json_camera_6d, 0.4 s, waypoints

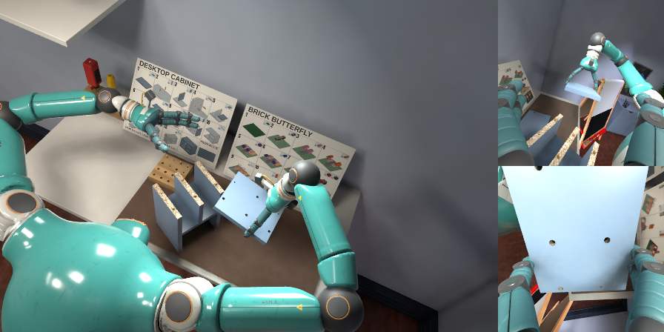R 32 129 1100, -42 46 79, 44 -66 61, 126, tips 0 -77 144, 12 75 145, -12 75 145. L -182 -84 1076, 90 43 -12, -34 48 -81, 126, tips 0 89 137, 12 -88 138, -12 -88 138. Base. Camera 1284, 13 -58 -80
{"right": {"position": [0.032, 0.129, 1.100], "rotation": [-0.797, -0.599, -0.073, 0.437, -0.657, 0.614], "gripper": 0.126, "thumb": [0.000, -0.077, 0.144], "index": [0.012, 0.075, 0.145], "middle": [-0.012, 0.075, 0.145]}, "left": {"position": [-0.182, -0.084, 1.076], "rotation": [0.285, -0.769, -0.572, -0.339, 0.477, -0.811], "gripper": 0.126, "thumb": [0.000, 0.089, 0.137], "index": [0.012, -0.088, 0.138], "middle": [-0.012, -0.088, 0.138]}, "base": [0.000, 0.000, 0.000]}

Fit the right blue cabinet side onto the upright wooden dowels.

{"right": {"position": [-0.006, 0.059, 1.059], "rotation": [-0.592, -0.756, -0.277, 0.449, -0.596, 0.666], "gripper": 0.120, "thumb": [0.000, -0.034, 0.151], "index": [0.012, 0.041, 0.153], "middle": [-0.012, 0.040, 0.153]}, "left": {"position": [-0.179, -0.084, 1.075], "rotation": [0.272, -0.775, -0.570, -0.340, 0.476, -0.811], "gripper": 0.126, "thumb": [0.000, 0.090, 0.136], "index": [0.012, -0.088, 0.138], "middle": [-0.012, -0.088, 0.138]}, "base": [0.000, 0.000, 0.000]}
